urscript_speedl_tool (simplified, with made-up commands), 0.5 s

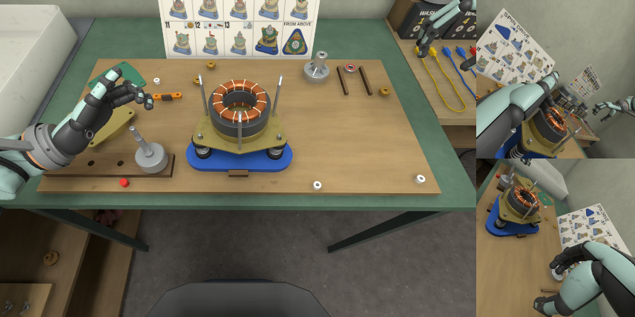R 304 215 294, 0 100 0, -81 0 58, 45, tips 12 11 104, 20 68 105, 6 68 105. L -132 243 198, 98 -6 -18, -18 0 -98, 0, tips 54 -80 67, 19 -67 88, 4 -71 94. Base. Head 0 46. Camera 1240, 0 87 49, 100 0 0

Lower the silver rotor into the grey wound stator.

right: speedl(in_tool([0.000, 0.000, 0.000, 0.00, 0.00, 0.00]), a=5)
right: rq_move(113)
right: set_thumb([0.000, 0.000, 0.000])
right: set_index([0.000, 0.000, 0.000])
right: set_middle([0.000, 0.000, 0.000])
left: speedl(in_tool([-0.050, -0.001, -0.004, 0.00, 0.13, -0.01]), a=5)
left: rq_move(255)
left: set_thumb([0.000, 0.000, 0.000])
left: set_index([-0.002, 0.027, -0.017])
left: set_middle([0.000, 0.029, -0.017])
set_base([0.000, 0.000, 0.000])
set_head([0.00, 0.00])
